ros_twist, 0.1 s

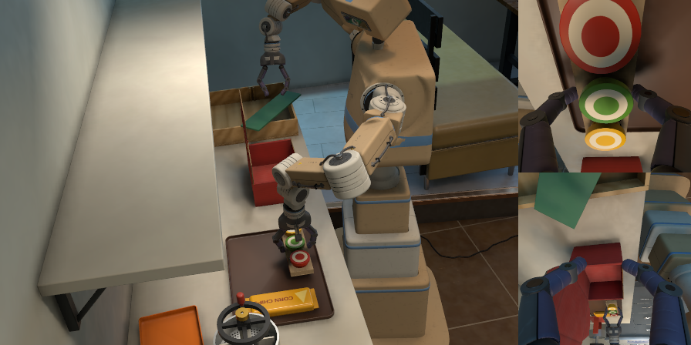R 361 -281 1041, 0 35 -94, -100 1 0, 42, tips 0 -30 146, 0 29 146. L 288 374 867, 3 -14 -99, 98 19 0, 60, tips 0 39 146, 0 -38 146. Base. Camera 206 1691 2049, 10 -82 -57, -99 -6 -9

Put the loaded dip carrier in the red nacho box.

right_twist: {linear: {x: -0.004, y: 0.002, z: 0.002}, angular: {x: 0.00, y: 0.00, z: 0.00}}
right_gripper: {position: 0.043}
right_thumb: {thumb_x: 0.000, thumb_y: 0.000, thumb_z: 0.000}
right_index: {index_x: 0.000, index_y: 0.000, index_z: 0.000}
left_twist: {linear: {x: 0.044, y: -0.180, z: 0.138}, angular: {x: 0.00, y: 0.00, z: 0.00}}
left_gripper: {position: 0.045}
left_thumb: {thumb_x: 0.000, thumb_y: 0.000, thumb_z: 0.000}
left_index: {index_x: 0.000, index_y: 0.000, index_z: 0.000}
cmd_vel: {linear: {x: 0.000, y: 0.000}, angular: {z: 0.00}}
